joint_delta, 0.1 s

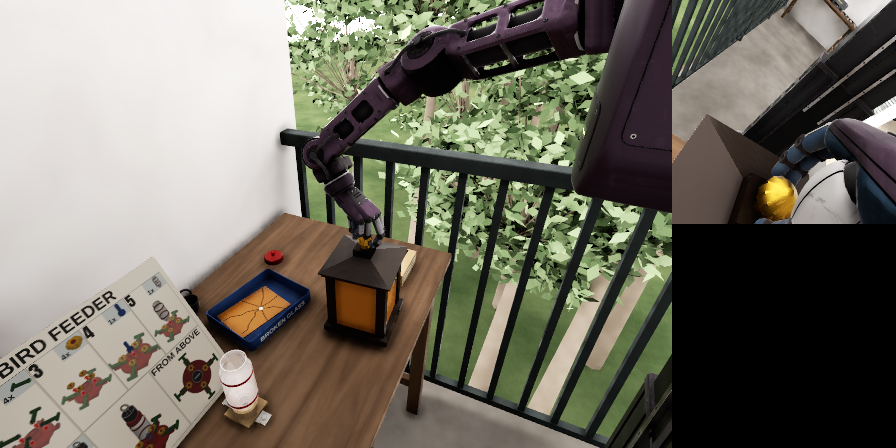R joints 76 15 -132 47 -47 81 23, 454 -156 993, 0 1 -100, -100 6 0, 33, tips 13 17 104, 19 62 105, 6 62 105, -8 34 55, -18 33 50. Torso joints 921. Base. Camera 131 436 1450, 47 -71 -53, -84 -54 -4

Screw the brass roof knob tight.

R531448433560406497355499t500500500i500500500r500500500l501500499 B500500500
